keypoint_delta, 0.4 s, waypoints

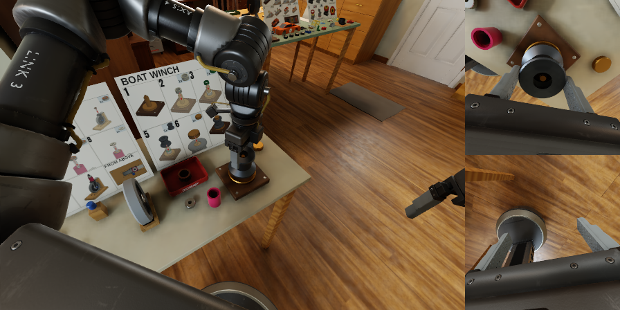R 414 350 146, 0 100 0, 95 0 -31, 110. L 30 399 359, 0 100 0, 53 0 85, 72. Base. Head 18 48. Camera 1289, 0 74 67, 100 0 0

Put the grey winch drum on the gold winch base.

R500500500 L500520500495500492505500509 E500500
